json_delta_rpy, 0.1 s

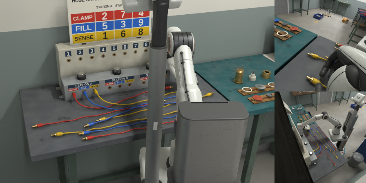R 647 -110 20, 15 -32 -94, -91 -43 0, 9, tips 25 45 154, 25 89 157, 9 62 105, -14 57 94, -30 56 85. Base. Camera -1028 272 926, 87 -5 -49, -5 -100 2

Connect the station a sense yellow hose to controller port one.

{"arm": {"position": {"x": 0.3, "y": -0.5, "z": -5.0}, "grip": 0.04, "thumb": {"thumb_x": 0.0, "thumb_y": -6.5, "thumb_z": 2.8}, "index": {"index_x": -1.0, "index_y": 4.5, "index_z": 2.1}, "middle": {"middle_x": 0.0, "middle_y": 0.2, "middle_z": 5.0}, "ring": {"ring_x": -1.0, "ring_y": -0.8, "ring_z": 3.5}, "little": {"little_x": 0.1, "little_y": -1.0, "little_z": 3.3}}}
